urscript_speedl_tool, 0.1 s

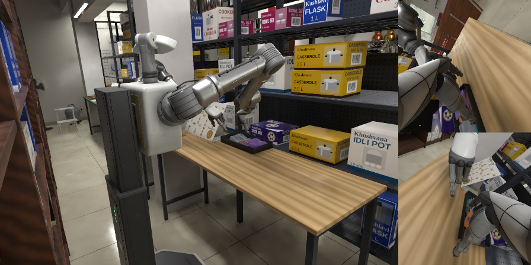R 228 418 1439, 5 100 2, -34 0 94, 73, tips 9 -10 133, 16 112 134, 7 47 80, -11 43 71. L 103 420 1525, 33 91 25, -60 0 80, 73, tips 9 10 133, 16 -112 134, 6 -47 80, -11 -43 72. Base. Camera 597, -2 28 96, 100 6 0

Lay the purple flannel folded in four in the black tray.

speedl(in_tool([0.000, 0.000, 0.000, 0.00, 0.00, 0.00]), a=5) # right
rq_move(75) # right
set_thumb([0.000, 0.000, 0.000]) # right
set_index([0.000, 0.000, 0.000]) # right
set_middle([0.000, 0.000, 0.000]) # right
set_ring([0.000, 0.000, 0.000]) # right
speedl(in_tool([0.000, 0.000, 0.000, 0.00, 0.00, 0.00]), a=5) # left
rq_move(76) # left
set_thumb([0.000, 0.000, 0.000]) # left
set_index([0.000, 0.000, 0.000]) # left
set_middle([0.000, 0.000, 0.000]) # left
set_ring([0.000, 0.000, 0.000]) # left
set_base([-0.031, 0.000, 0.01])
